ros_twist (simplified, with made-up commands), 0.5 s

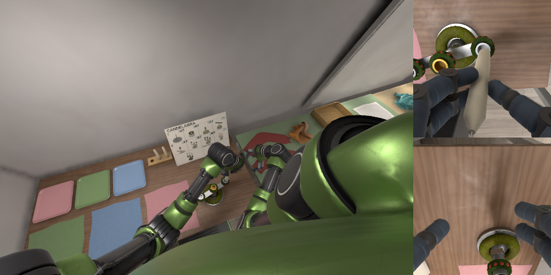R 332 -392 198, -1 21 -98, -100 -8 0, 63, tips 0 -41 145, 12 39 147, -12 40 147. L 295 -219 304, 1 3 -100, -19 -98 -3, 7, tips 0 13 145, 12 -12 146, -12 -11 146. Base. Head -20 58. Camera 97 -26 1039, 50 -18 -85, -34 -94 0

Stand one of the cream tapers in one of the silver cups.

right_twist: {linear: {x: 0.000, y: 0.000, z: 0.000}, angular: {x: 0.00, y: 0.00, z: 0.00}}
right_gripper: {position: 0.064}
right_thumb: {thumb_x: 0.000, thumb_y: 0.000, thumb_z: 0.000}
right_index: {index_x: 0.000, index_y: 0.000, index_z: 0.000}
right_middle: {middle_x: 0.000, middle_y: 0.000, middle_z: 0.000}
left_twist: {linear: {x: -0.001, y: 0.000, z: -0.016}, angular: {x: 0.03, y: -0.01, z: 0.00}}
left_gripper: {position: 0.000}
left_thumb: {thumb_x: 0.000, thumb_y: 0.000, thumb_z: 0.000}
left_index: {index_x: 0.000, index_y: 0.000, index_z: 0.000}
left_middle: {middle_x: 0.000, middle_y: 0.000, middle_z: 0.000}
cmd_vel: {linear: {x: 0.000, y: 0.000}, angular: {z: 0.000}}
head: {pan: 0.00, tilt: 0.00}
